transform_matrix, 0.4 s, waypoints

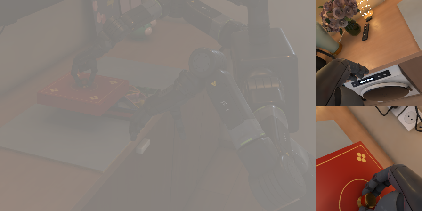R 614 -165 139, 1 -1 -100, 100 3 1, 15, tips 16 32 124, 23 62 125, 6 61 125, -10 41 57, -22 41 52. L 325 377 242, 0 0 -100, -100 0 0, 96, tips 15 12 123, 21 -106 124, 4 -106 125, -13 -107 122, -28 -104 102. Base. Camera 281 1496 837, 4 -91 -42, -100 -6 4
right matrix: -0.029 0.999 0.015 0.614 1.000 0.029 -0.010 -0.165 -0.010 0.014 -1.000 0.139; gripper: 0.015; thumb: 0.016 0.032 0.124; index: 0.023 0.062 0.125; middle: 0.006 0.061 0.125; ring: -0.010 0.041 0.057; little: -0.022 0.041 0.052
left matrix: 0.000 -1.000 -0.002 0.325 -1.000 0.000 -0.003 0.377 0.003 0.002 -1.000 0.242; gripper: 0.096; thumb: 0.015 0.012 0.123; index: 0.021 -0.106 0.124; middle: 0.004 -0.106 0.125; ring: -0.013 -0.107 0.122; little: -0.028 -0.104 0.102
base: 0.000 0.000 0.000

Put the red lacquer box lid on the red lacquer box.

right matrix: -0.003 1.000 0.002 0.539 1.000 0.003 -0.002 -0.228 -0.002 0.002 -1.000 0.140; gripper: 0.001; thumb: 0.017 0.051 0.118; index: 0.023 0.054 0.123; middle: 0.006 0.051 0.121; ring: -0.010 0.042 0.056; little: -0.021 0.040 0.053
left matrix: 0.000 -1.000 -0.001 0.326 -1.000 0.000 -0.001 0.377 0.001 0.001 -1.000 0.241
base: -0.001 0.001 0.001
